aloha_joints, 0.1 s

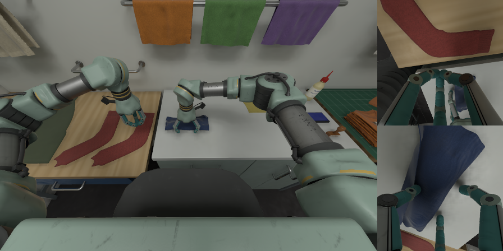R joints 87 9 -103 86 -122 91 51, 509 9 441, 4 -1 -100, -100 1 -4, 86, tips 0 -51 147, 44 25 147, -44 25 147. L joints 79 47 -73 112 131 -125 -51, 459 229 539, 0 -1 -100, 93 36 -1, 0, tips 0 7 146, 6 -4 147, -7 -4 147. Torso joints 347. Base. Head 0 52. Camera 101 1 973, 62 0 -79, 0 -100 0
[1.379, 0.815, -1.275, 1.956, 2.278, -2.184, -0.892, 0.00, 0.000, 0.007, 0.146, 0.006, -0.004, 0.147, -0.007, -0.004, 0.147, 1.518, 0.162, -1.790, 1.492, -2.123, 1.596, 0.886, 0.60, 0.000, -0.051, 0.147, 0.044, 0.025, 0.147, -0.044, 0.025, 0.147, 0.347, 0.000, 0.000, 0.000, -0.002, 0.902]

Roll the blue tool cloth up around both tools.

[1.378, 0.814, -1.275, 1.951, 2.278, -2.184, -0.896, 0.00, 0.000, 0.004, 0.144, 0.002, -0.002, 0.145, -0.003, -0.002, 0.144, 1.502, 0.156, -1.796, 1.475, -2.122, 1.589, 0.877, 0.60, 0.000, -0.052, 0.147, 0.044, 0.026, 0.147, -0.044, 0.026, 0.147, 0.346, 0.000, 0.000, 0.000, -0.003, 0.902]
